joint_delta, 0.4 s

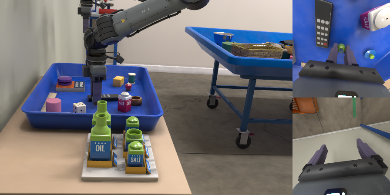R joints -1 -1 39 93 -15 -92 -24, 350 -469 167, 0 0 -100, 0 100 0, 94. L joints -16 23 -15 89 -37 -61 70, 262 263 41, -1 0 -100, -26 97 0, 25. Torso joints 713. Base. Camera 220 1375 441, -12 -94 -33, -99 10 8

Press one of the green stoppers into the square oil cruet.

R500500499499500501500500 L456453675613265425578476 T501 B500500500
